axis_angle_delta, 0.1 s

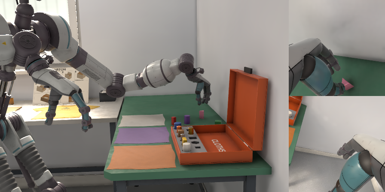R 538 -297 223, 0 0 -100, 100 1 0, 119, tips 21 -14 152, 30 130 154, 6 130 155. L 705 680 102, 0 -1 -100, -36 -93 1, 34, tips 22 -31 153, 30 -85 154, 6 -85 155. Camera 1137 -1028 461, -41 89 -18, 91 41 -4

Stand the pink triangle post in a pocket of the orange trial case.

right position: 0.0 -0.1 0.0; thumb: 0.0 0.0 0.0; index: 0.0 0.0 0.0
left position: 0.0 0.2 -1.2; rotation: 0.95 -0.21 0.22 0.5; gripper: 3.4; thumb: 0.0 0.0 0.0; index: 0.0 0.0 0.0; middle: 0.0 0.0 0.0
